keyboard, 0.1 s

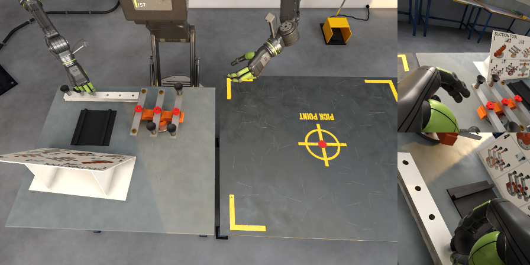R -549 895 699, -1 100 0, 52 1 -85, 22, tips 15 28 124, 24 64 126, 6 65 125, -10 40 62, -21 39 55. L 110 671 603, -80 57 17, 21 0 98, 44, tips 15 -17 124, 24 -76 125, 7 -76 125, -10 -40 66, -21 -39 60. Base. Camera 965, -2 89 45, 100 3 0

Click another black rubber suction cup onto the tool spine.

R> r15 w1 x15 ring 0 0 -3 little -1 0 -1 L> x1
